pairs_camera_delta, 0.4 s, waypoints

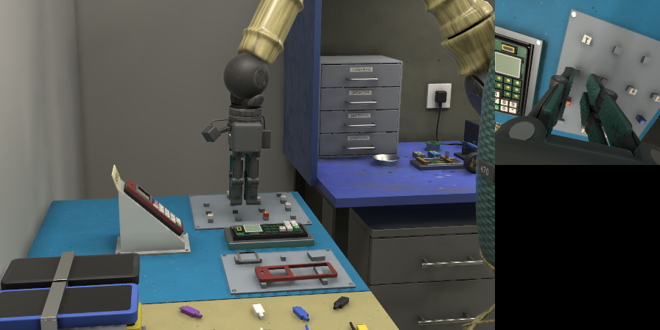R -9 56 1347, -3 97 24, -14 -24 96, 21. Camera 440, 0 -97 -25

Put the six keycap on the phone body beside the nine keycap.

position x=-41 y=-17 z=+87 rotation rx=+0.0 ry=-0.3 rz=+1.1
